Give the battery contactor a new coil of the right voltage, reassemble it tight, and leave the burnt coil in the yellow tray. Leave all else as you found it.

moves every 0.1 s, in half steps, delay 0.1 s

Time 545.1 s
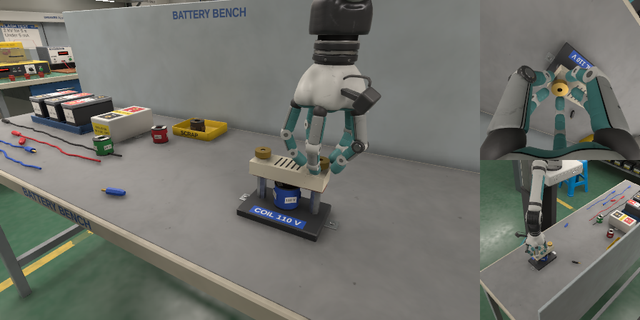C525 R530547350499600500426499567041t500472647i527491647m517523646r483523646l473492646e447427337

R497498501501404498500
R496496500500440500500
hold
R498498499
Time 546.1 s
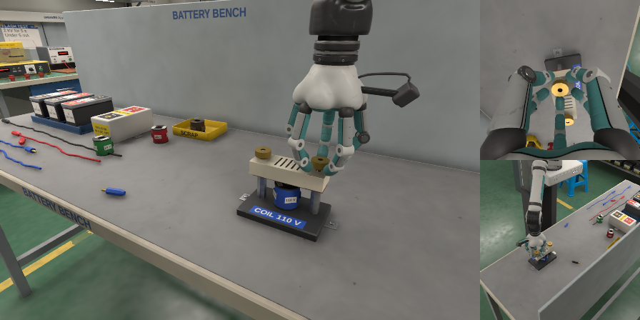C525 R530547350499600500400499508040t500473647i527492647m517523646r483523646l473492646e447427337

R497498501501508498500t500506500i495501500m497496500r503496500l504501500
R496498500501522498500t500505500i495501500m497496500r503496500l504502500
R496498498500540500500t500503499i495502498m498497498r502496498l503501499
R498498499500570500500t500508495i487505493m493490494r507489493l511504494
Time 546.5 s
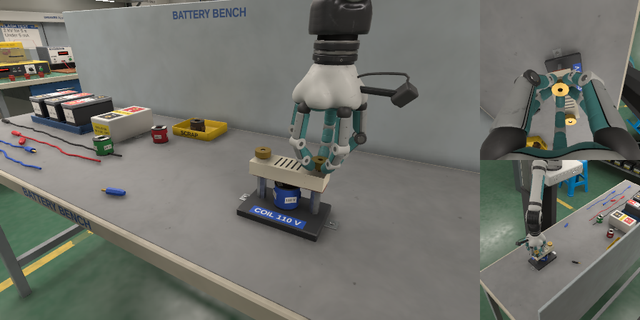C525 R530547350500600500401500517027t500479647i520493647m513517647r488518647l480493646e447427337

R497498501500594500500t500513492i481508488m489485489r511483488l518505489
R497498501500602500500t500512493i483508489m490486490l516505490
R497496501500604500500t500513493i481509488m489485490r511482489l518505490
R497496501500606500500r511482488
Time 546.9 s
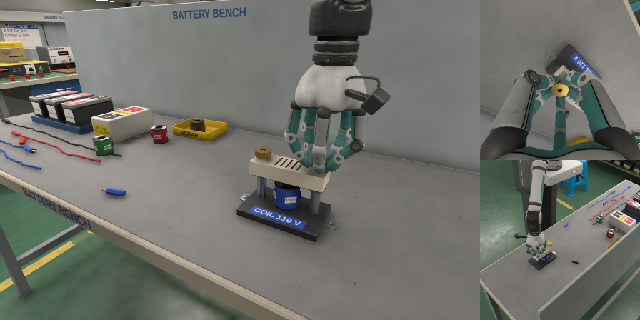C525 R530547350500600500431500572023t500481646i518493646m512515645r489517646l482494645e447427337

R498496499500606500500
R498496499500606500500m489486490
R498496499500606500500
R498496499500604500500
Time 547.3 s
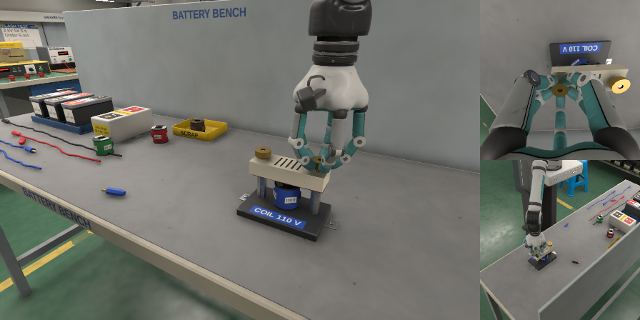C525 R530547350500600500505500600023t500481646i518493646m511515645r489517646l482494645e447427337

R498496499500604500500i482510488r510482488
R498496499500606500500
R498496499500606500500
R498496499500604500500
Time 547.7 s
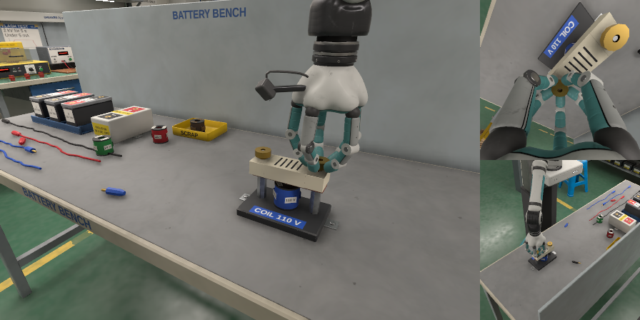C525 R530548350500600500575500566023t500481646i518493646m511516645r489517646l482494645e447427337

R498496499500602500500
R498496499500600500500
R498496499500600500500
R498496499500600500500
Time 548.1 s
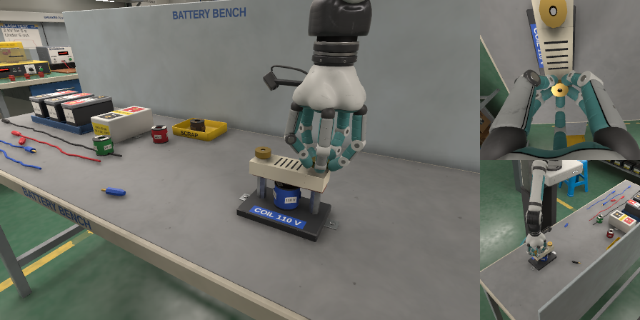C525 R530548350500600500600500494023t500481646i518493646m511516645r489517646l482494645e447427337

R498496499500600500500i482511488r510482488
R498496499500600500500
R496496498500600500500
R496496498498600499500
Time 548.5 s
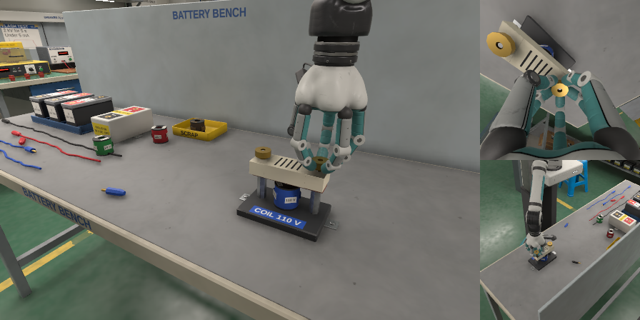C525 R531548350500600500568500427023t500480646i518494646m511516645r488517646l481494645e447427337

R496496498498600499500
R496496498501602498500
R496496498501604498500
R497496501500604500500
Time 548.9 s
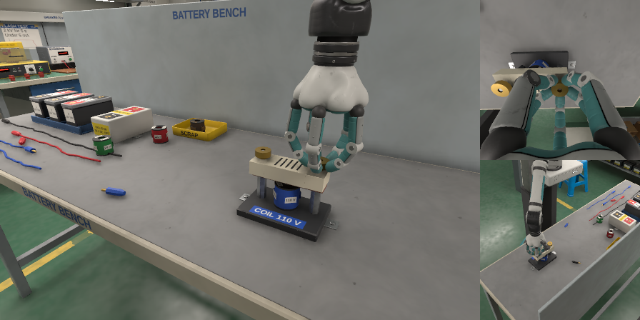C525 R531548350500600500498500400023t500480646i518494646m511516645r488517646l482494645e447427337

R497496501500606500500
R496496500500606500500
R496496500500606500500
R497496501500582500500
